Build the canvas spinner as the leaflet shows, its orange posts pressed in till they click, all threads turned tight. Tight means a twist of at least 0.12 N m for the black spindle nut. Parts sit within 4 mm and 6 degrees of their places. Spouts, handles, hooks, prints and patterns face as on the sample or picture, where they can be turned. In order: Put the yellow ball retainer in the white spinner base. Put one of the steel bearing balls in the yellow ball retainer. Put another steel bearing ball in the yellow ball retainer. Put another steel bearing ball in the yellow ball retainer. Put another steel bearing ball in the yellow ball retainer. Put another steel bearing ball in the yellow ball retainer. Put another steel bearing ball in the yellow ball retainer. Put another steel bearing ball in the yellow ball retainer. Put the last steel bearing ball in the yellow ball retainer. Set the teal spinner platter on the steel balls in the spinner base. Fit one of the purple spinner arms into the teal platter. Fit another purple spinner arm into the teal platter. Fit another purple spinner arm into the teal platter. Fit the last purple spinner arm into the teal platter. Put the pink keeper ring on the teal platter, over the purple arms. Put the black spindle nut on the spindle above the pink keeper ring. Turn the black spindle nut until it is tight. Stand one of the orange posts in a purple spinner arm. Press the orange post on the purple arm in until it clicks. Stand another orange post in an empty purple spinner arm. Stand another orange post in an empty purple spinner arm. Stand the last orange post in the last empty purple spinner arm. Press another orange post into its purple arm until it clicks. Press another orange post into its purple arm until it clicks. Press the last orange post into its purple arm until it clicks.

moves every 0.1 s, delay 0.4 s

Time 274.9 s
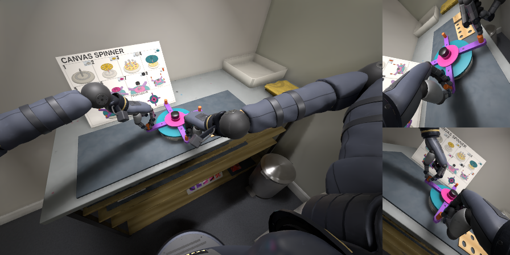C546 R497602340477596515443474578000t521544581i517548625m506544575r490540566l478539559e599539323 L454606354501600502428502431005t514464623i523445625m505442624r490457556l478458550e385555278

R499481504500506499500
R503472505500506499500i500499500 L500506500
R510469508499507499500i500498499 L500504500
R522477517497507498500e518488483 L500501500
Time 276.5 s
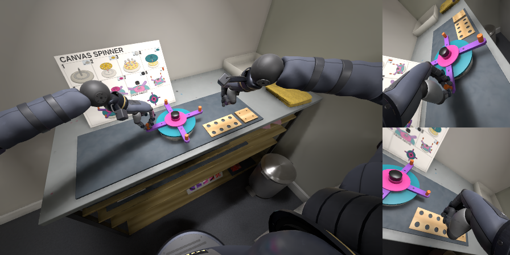C547 R536586368496600504473495596000t521544581i517548624m506544575r490540566l478539559e617537303 L454605353501600500428501431005t515464624i524445625m505442625r490457556l478458550e385554276

hold
hold
hold
hold
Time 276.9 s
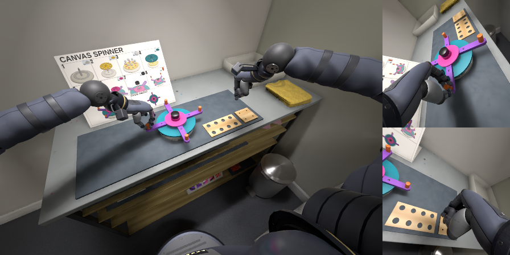C547 R547586375500600500478500597000t521544581i517548624m506544575r490540566l478539559e618538302 L454605353501600500428501431005t515464624i524445625m505442625r490457556l478458550e385554276

hold
hold
R500499499
hold
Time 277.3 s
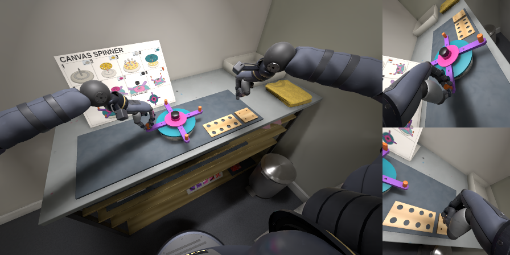C547 R548586375500600500478500598000t521544581i517548624m506544575r490540566l478539559e618538302 L454605353501600500428501431005t515464624i524445625m505442625r490457556l478458550e385554276

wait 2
L500500499
L501500498t502489497i499505498m500506497
Lt500496499i500502499m500502499
Lt500501500i500499500m500499500
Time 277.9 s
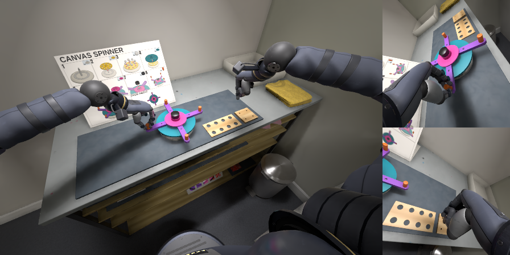C547 R548586375500600500478500598000t521544581i517548624m506544575r490540566l478539559e618538302 L454605353501600500428501431005t515464624i524445625m505442625r490457556l478458550e385554276

Lt500502500i500498500m500498500
Lt500503500i500497500m500497500
Lt500504500i500496500m500496500
Lt500506500i500490500m500493500r500500503l500502503
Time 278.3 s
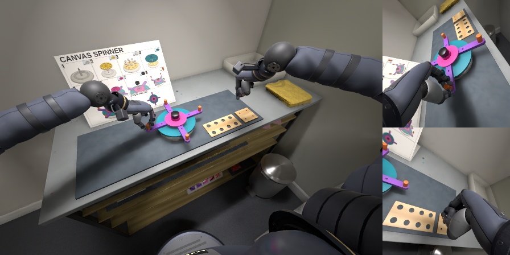C547 R548586375500600500478500598000t521544581i517548624m506544575r490540566l478539559e618538302 L455605353501600500428501431007t515465624i524444625m505441625r490457556l478458550e385554276

Li500492500m501495500r500501504l500501503
Lr500502507l501502506
Lr500501504l501501503
L500499500500499500500r499500504l500500502
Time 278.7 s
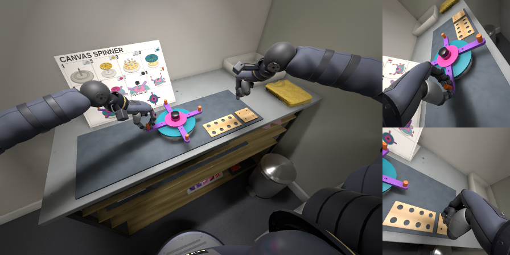C547 R548586375500600500478500598000t521544581i517548624m506544575r490540566l478539559e618538302 L455605352501600500428501431016t514469624i524439625m505437625r490457556l478459551e385554276

L500493500500496500500r500500502l500500502
L500487500500493500500r500500502
L500483500500490500500r500500502
L499481499500489500500r500500502l500500502e499484499
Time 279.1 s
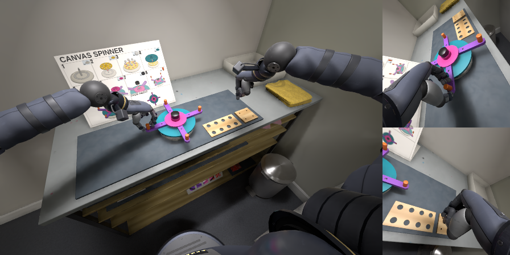C547 R548586375500600500478500598000t521544581i517548624m506544575r490540566l478539559e618538302 L455605352501600500428501431023t514472624i524434625m506434625r490459562l479461556e385554276

L496477496500488500500t501501500r500501501e497480496
L490475491500488500500t501506500i500495500m500495500r500501501
L479481481500489500500t500514500i500487500m500487500
L468487472500489500500
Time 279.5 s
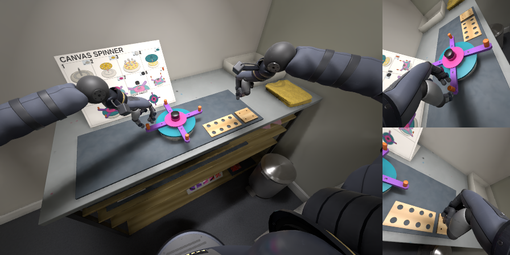C547 R548586375500600500478500598000t521544581i517548624m506544575r490540566l478539559e618538302 L455599353501600500436501423023t514472624i524433625m506434625r490459565l478461558e384551276

L462492467500488500500
L462493466499489500500
L464493468499490501500e480496460
L468494472499490501500e484497463
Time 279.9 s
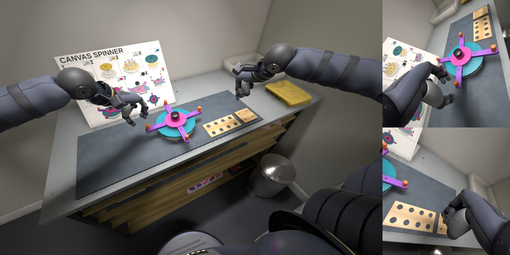C547 R548587375500600500478500598000t521544581i517548624m506544575r490540566l478539559e618538302 L446590345501600501453501412044t515483624i524423625m506423625r490460566l478460559e377544266

L476496478499492500500e488498469
L484497486500495500500
L492498493
hold
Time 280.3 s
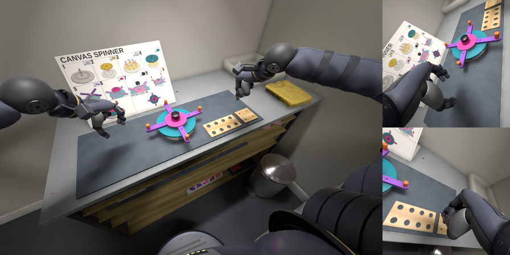C547 R548586375500600500478500598000t521544581i517548624m506544575r490540566l478539559e618538302 L430587331500600500468500405050t515486624i524421625m506421625r490460566l478460559e368543249

hold
hold
hold
Rt500501508i499509503m500500504r500500501
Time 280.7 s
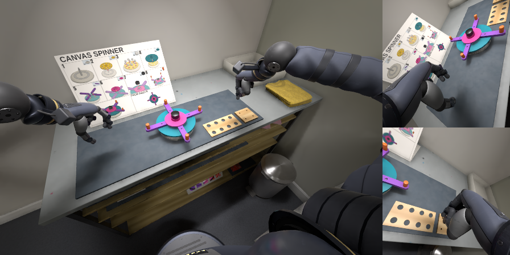C547 R548585375500600500478500598000t521544581i517548624m506544575r490540566l478539559e618538302 L426586327500600501472501404050t515486624i524421625m506421625r490460566l478460559e366542243

Rt498492529i499528505m499501520r500499513l500498506
Rt496468542i502546502m498522541r499508537l500500526
Rt495449534i504544499m498555545r497544553l497524546
Rt496453516i505532495m499554530r498561542l493559539
Rt498470501i503517496m500540510r499553519l493561519
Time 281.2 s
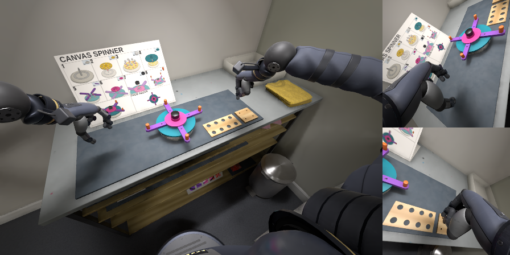C547 R548586375500600500478500598000t521544585i517552626m506544577r490540567l478539560e618538302 L426586327500600500472500404050t515486624i524421625m506421625r490460566l478460559e366542243

Rt499487498m500519500r500528502l498539499
Rr500514498l501515494
Rl501508496
Rl500505498
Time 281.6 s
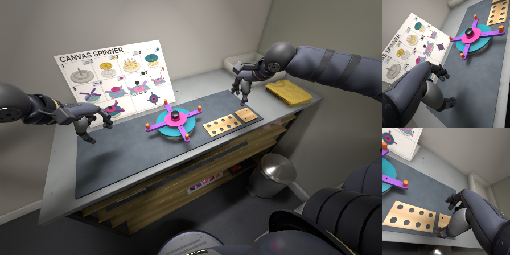C547 R548586375500600500478500598087t516496625i520601626m504594626r488586623l473575610e618538302 L426586327500600500472500404050t515486624i524421625m506421625r490460566l478460559e366542243

hold
Rl500501500
hold
hold
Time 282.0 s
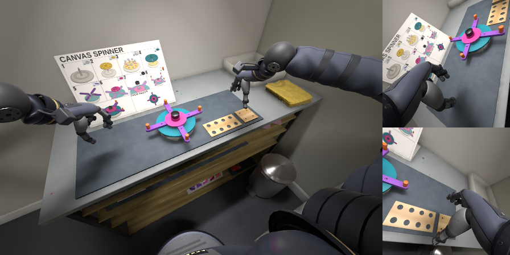C547 R548586375500600500478500598096t515488623i521606624m504606625r488606622l473601604e618538302 L426586327500600500472500404050t515486624i524421625m506421625r490460566l478460559e366542243

hold
hold
hold
hold
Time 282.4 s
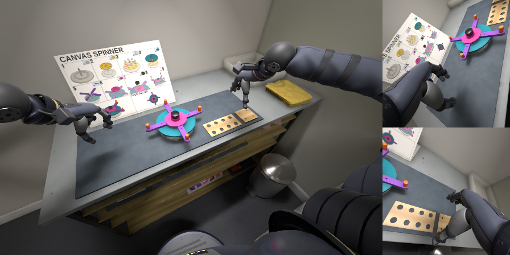C547 R548586375500600500478500598096t515488623i521606624m504606625r488607622l472603603e618538302 L426586327500600500472500404050t515486624i524421625m506421625r490460566l478460559e366542243

hold
hold
hold
hold
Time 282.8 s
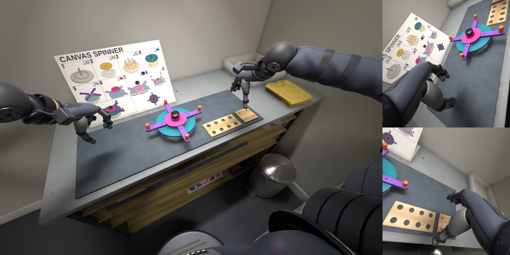C547 R548586375500600500478500598096t515488623i521606624m504606625r488607622l472603603e618538302 L426586327500600500472500404050t515486624i524421625m506421625r490460566l478460559e366542243

done
